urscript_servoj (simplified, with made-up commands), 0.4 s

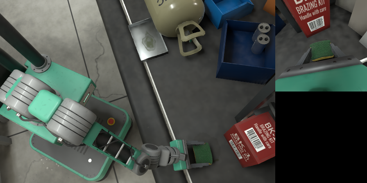R joints 3 49 20 86 -30 -20 -35, 699 130 24, 67 44 -60, 55 -83 0, 74. Torso joints 399. Camera 630 -42 1120, -26 26 -93, 88 45 -12
servoj([0.0520, 0.8593, 0.3479, 1.5007, -0.5303, -0.3420, -0.6117])
rq_move(83)
set_torso([0.399])

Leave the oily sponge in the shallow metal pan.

servoj([0.0505, 0.8854, 0.3356, 1.4617, -0.5214, -0.3143, -0.5947])
rq_move(88)
